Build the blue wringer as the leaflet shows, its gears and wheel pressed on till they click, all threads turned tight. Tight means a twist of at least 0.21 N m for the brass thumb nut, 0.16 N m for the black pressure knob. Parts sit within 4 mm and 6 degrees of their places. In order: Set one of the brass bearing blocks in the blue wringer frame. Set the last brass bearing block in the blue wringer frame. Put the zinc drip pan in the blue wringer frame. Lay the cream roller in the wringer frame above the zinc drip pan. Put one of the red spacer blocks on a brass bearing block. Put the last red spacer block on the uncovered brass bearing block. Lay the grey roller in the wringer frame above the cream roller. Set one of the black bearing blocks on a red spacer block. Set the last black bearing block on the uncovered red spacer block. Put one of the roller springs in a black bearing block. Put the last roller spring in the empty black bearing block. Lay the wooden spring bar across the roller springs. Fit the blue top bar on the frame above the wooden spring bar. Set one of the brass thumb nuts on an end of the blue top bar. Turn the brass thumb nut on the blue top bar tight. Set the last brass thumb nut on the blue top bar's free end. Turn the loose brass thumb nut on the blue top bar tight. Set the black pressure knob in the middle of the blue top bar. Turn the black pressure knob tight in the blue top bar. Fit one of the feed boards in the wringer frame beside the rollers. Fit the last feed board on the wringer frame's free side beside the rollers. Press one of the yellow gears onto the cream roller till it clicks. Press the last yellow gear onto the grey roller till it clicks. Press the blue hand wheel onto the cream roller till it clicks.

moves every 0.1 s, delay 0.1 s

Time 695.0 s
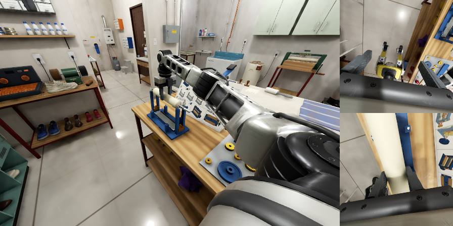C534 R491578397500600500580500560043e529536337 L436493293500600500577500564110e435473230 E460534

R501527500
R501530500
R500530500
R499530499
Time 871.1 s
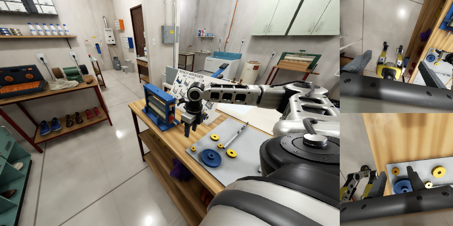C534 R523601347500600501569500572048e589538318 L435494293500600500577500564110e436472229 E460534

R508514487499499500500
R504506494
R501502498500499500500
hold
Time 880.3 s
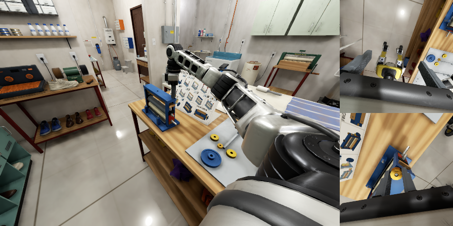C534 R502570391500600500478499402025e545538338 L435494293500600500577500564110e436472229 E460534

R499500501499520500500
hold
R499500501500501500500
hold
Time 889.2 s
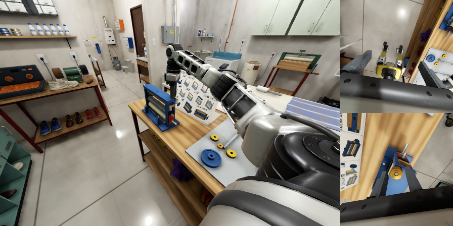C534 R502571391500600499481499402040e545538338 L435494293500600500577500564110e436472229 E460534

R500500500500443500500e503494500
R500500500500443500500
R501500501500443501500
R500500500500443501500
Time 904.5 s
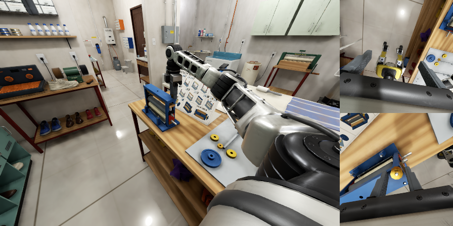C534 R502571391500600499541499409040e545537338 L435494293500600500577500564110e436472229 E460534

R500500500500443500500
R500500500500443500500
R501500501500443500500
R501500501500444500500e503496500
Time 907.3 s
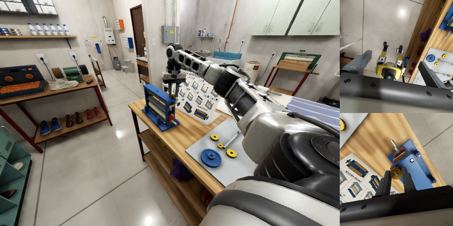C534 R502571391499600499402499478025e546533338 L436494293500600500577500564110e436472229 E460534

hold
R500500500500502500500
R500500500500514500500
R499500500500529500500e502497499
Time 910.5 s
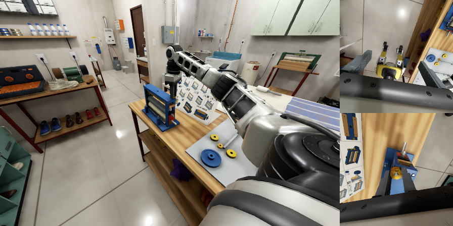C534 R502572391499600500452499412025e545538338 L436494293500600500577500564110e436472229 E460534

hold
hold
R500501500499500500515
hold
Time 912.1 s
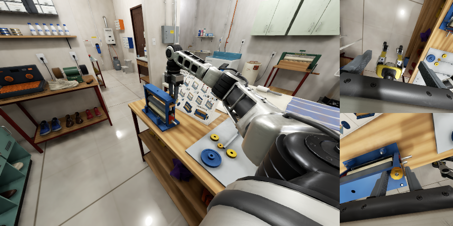C534 R502571391500600500559500419040e545536338 L435494293500600500577500564110e436472229 E460534

R500500500500446500500
R500500500500446500500e502495500
R500500500500452500500
R501500500500463500500
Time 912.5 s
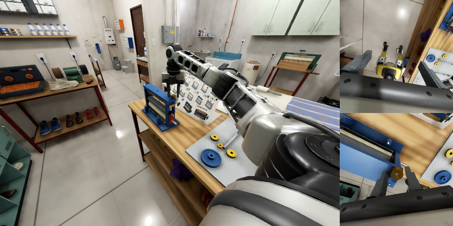C534 R502572391500600500599500484040e546536338 L436494293500600500577500564110e436472229 E460534

R500500500500476500500
hold
hold
R500500500500500500500
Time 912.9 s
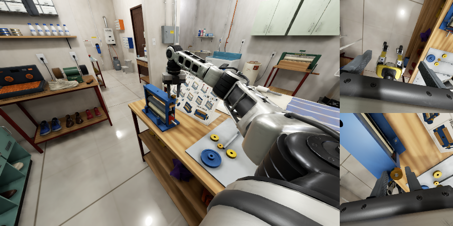C534 R502572391500600500598500522040e546536338 L436495293500600500577500564110e436472229 E460534

R500500500500500500491
hold
hold
R500500500500500500491
hold
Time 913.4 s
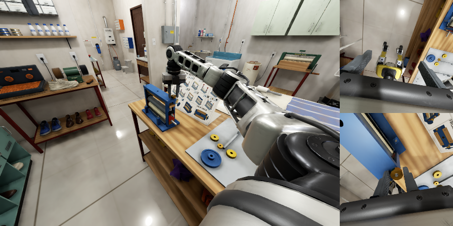C534 R502572391500600500598500522031e546536338 L435494293500600500577500564110e436472229 E460534

R500500500500500500491
hold
hold
R500500500500508500500
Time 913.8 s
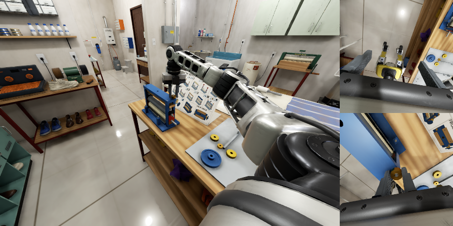C534 R502572391500600500598500522025e546536338 L435495293500600500577500564110e436472229 E460534

R500500500500524500500
R500500500500539500500
R500500500500549500500
R499500500500555500500
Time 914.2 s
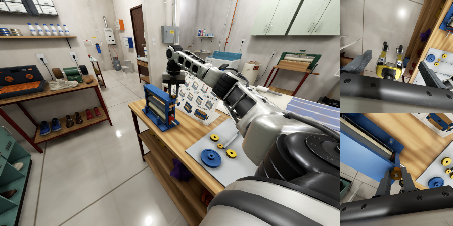C534 R502572391500600500598500482025e546536338 L435495293500600500577500564110e436472229 E460534

R499500500500557499500e499499500
R499500500500553499500
R499500500500546500500
R499500500499539500500
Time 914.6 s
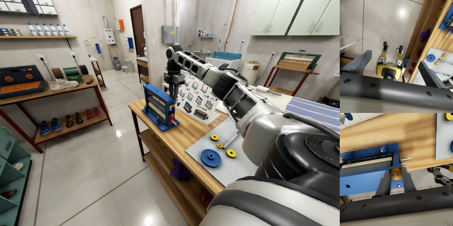C534 R502572391500600500557500418025e546536338 L435494293500600500577500564110e436472229 E460534

R499500500499533500500
R499500500500530500500
R499500501500530500500
R500500501500530500500
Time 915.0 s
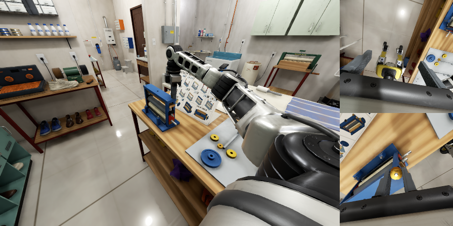C534 R502572391500600500516500401027e545537338 L435494293500600500577500564110e436472229 E460534

R500500501500530500500
R500500501500524500500
hold
R500500501500504500500
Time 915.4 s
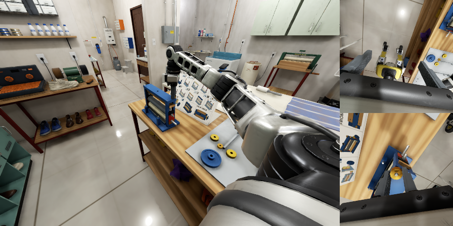C534 R502572391500600499480499402027e545538338 L436494293500600500577500564110e436472229 E460534

hold
hold
R500500501500500500513
hold
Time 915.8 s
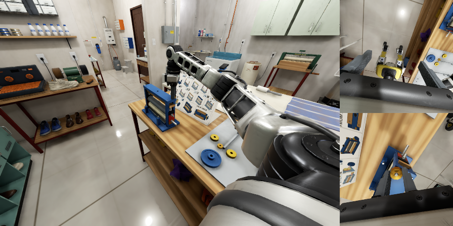C534 R502572391500600499479499402027e545538338 L436494293500600500577500564110e436472229 E460534

R500500500
hold
hold
hold
R500500500500489500500e502496500
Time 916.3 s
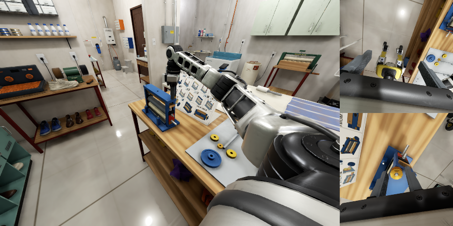C534 R502572391500600499479499402040e545538338 L435494293500600500577500564110e436472229 E460534

R500500500500476500500
R500500500500463500500
R500501500500455500500
R500500500500458500500
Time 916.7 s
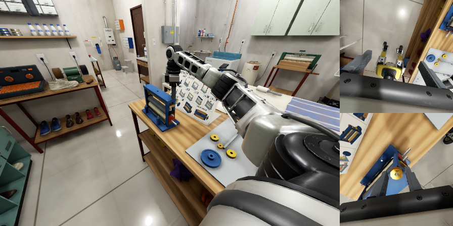C534 R502572391500600499510499401040e545537338 L435495293500600500577500564110e436472229 E460534

R500500500500469501500
R500500500500483500500
R500500500500494500500
hold
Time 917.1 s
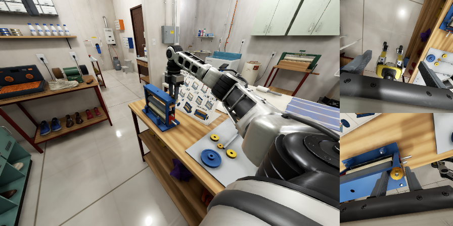C534 R502572391500600500554500416040e545537338 L435495293500600500577500564110e436472229 E460534

R500500500500501500460
hold
R500500500500500500500
hold
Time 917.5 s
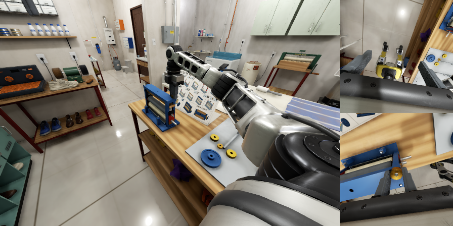C534 R502572391500600499554499416027e545537338 L435495293500600500577500564110e436472229 E460534

R500500501500502500500
R500500501500511500500
R500500501500521500500
R499500500500527500500
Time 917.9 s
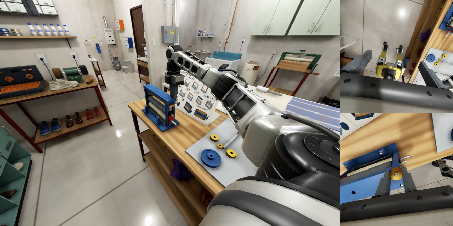C534 R502572391500600499545499411026e545537338 L435495293500600500577500564110e436472229 E460534

R499500500500526500500e502497500
R499500501500517500500
hold
hold
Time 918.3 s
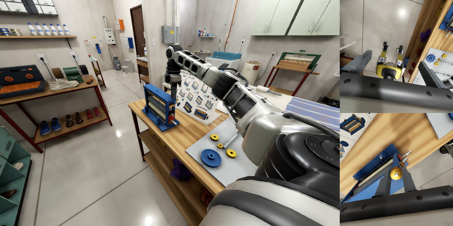C534 R502571391500600499520499402026e546536338 L435494293500600500577500564110e436472229 E460534

hold
R500500500500500500500
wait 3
R500500500500500500514
hold
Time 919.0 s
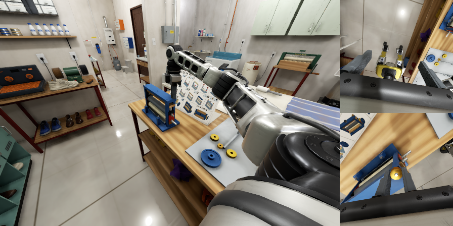C534 R502571391500600499520499402029e546536338 L436494293500600500577500564110e436472229 E460534

hold
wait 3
R500494501500502500500
R500486501500503500500
R499478500
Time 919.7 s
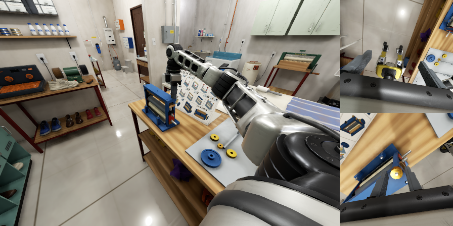C534 R502570391500600499518499402040e545536338 L435494293500600500577500564110e436472229 E460534

R499474500
R500477500
R500484500
R500492500
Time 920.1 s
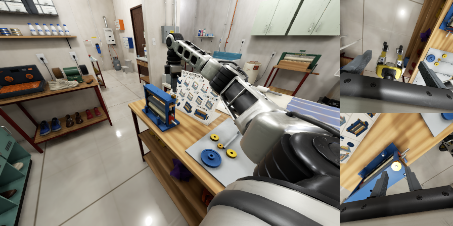C534 R502560391500600499517499401040e543531338 L435494293500600500577500564110e436472229 E460534

hold
hold
hold
B496500500
B483500500
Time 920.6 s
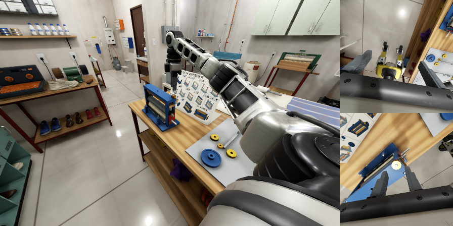C534 R502559391500600499517499401040e542530338 L435494293500600500577500564110e436472229 E460534

B467500500
B455500500
B451500500
B456500500
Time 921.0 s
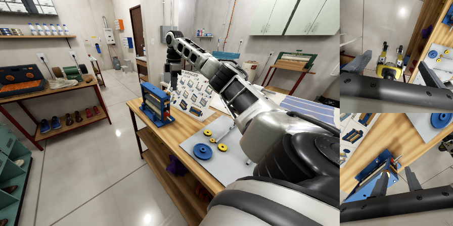C534 R502559391500600499517499401040e540530340 L436494293500600500577500564110e434472231 E460534

B470500500
B487500500
hold
hold
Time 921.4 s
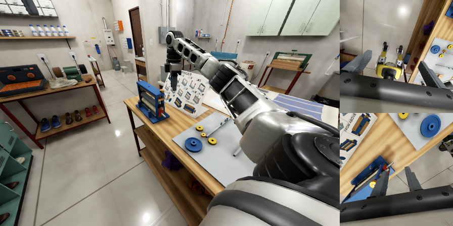C534 R502559392499600499517500401040e542530338 L436494293500600500577500564110e435472229 E460534

hold
hold
hold
hold
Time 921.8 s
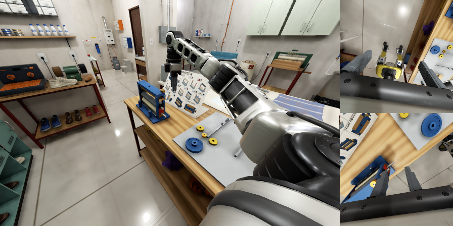C534 R502559391500600499517499401040e542530338 L435494293500600500577500564110e436472229 E460534

R505506497500501500503
R512512493500503500500
R520521489500506500500e533512496
R525528485500507500500e543511492
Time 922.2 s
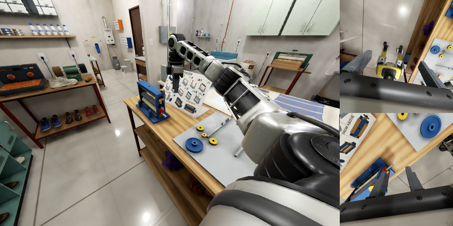C534 R505562389500600499514500401043e546533338 L436494293500600500577500564110e436472229 E460534

R530533482500508500500e547513488
R532535480500508500500
R532536480500509500500
R532535480499509500500
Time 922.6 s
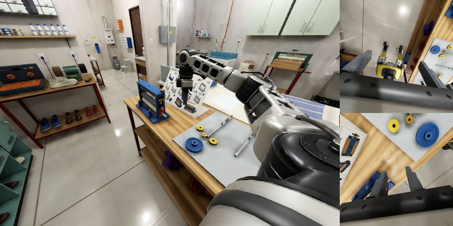C534 R518577382500600500502500400043e565538333 L435494293500600500577500564110e436472229 E460534

R532535481499509500500
R532535481500508500500
R533536480500508500500
R532535480500509500500
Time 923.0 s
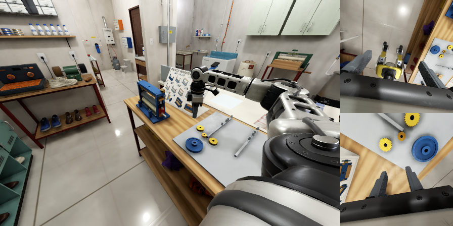C534 R531592373500600500490500401043e581540324 L435494293500600500577500564110e436472229 E460534

R530533482500508500500
R527529484500507500500
R521522488500506501500
R514515492500504500500
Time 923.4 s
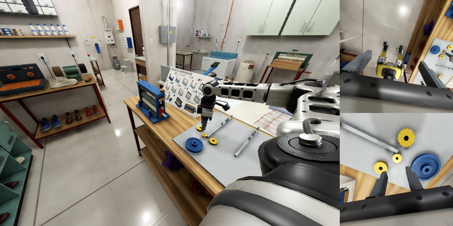C534 R544605366500600500478500402043e591536315 L435494293500600500577500564110e436472229 E460534

R507508496
hold
hold
hold
R499505500500497501500
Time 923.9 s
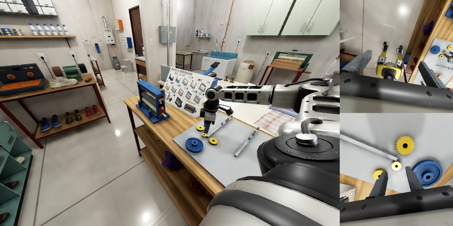C534 R546608364500600500476500403043e594535313 L435494293500600500577500564110e436472229 E460534

R499511500500495501500
R499517500500495500500
R499519501500496500500
R500517500
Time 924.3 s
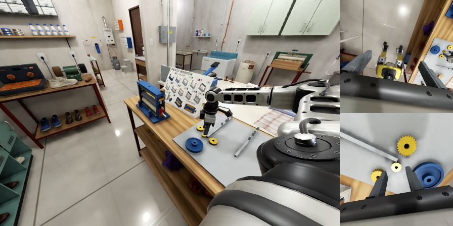C534 R546612364500600500481500402043e593536314 L435494293500600500577500564110e436472229 E460534

R500514500500499500500
R500512500
R500510500
hold
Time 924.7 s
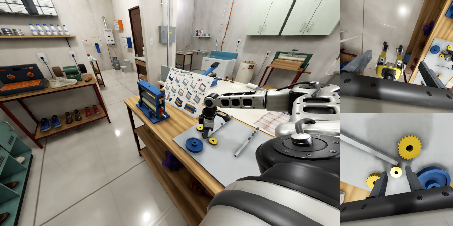C534 R546619364500600500483500401043e592537315 L435494293500600500577500564110e436472229 E460534

hold
R500500500
hold
R500500500500500500493
hold
